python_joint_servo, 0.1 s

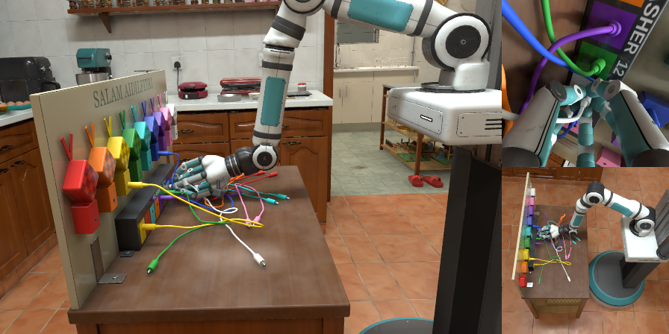R joints 11 63 107 -11 -62 38, 728 -86 842, 95 -1 -32, 25 -59 77, 6, tips 0 -11 146, 12 -4 146, 7 10 146, -6 8 147, -9 -3 146. Torso joints 722. Base. Camera 515 908 1184, 1 -96 -28, -100 0 -4
arm.servo_j([0.192, 1.099, 1.874, -0.194, -1.082, 0.658])
arm.gripper.move(0.006)
arm.move_thumb(0.000, -0.011, 0.146)
arm.move_index(0.012, -0.004, 0.146)
arm.move_middle(0.007, 0.010, 0.146)
arm.move_ring(-0.006, 0.008, 0.147)
arm.move_little(-0.009, -0.003, 0.146)
torso.move(0.722)
base.move(0.000, 0.000, 0.000)

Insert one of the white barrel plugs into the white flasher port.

arm.servo_j([0.188, 1.108, 1.843, -0.192, -1.057, 0.662])
arm.gripper.move(0.044)
arm.move_thumb(0.000, 0.022, 0.118)
arm.move_index(-0.030, 0.010, 0.103)
arm.move_middle(-0.018, -0.026, 0.102)
arm.move_ring(0.022, -0.029, 0.099)
arm.move_little(0.032, 0.010, 0.101)
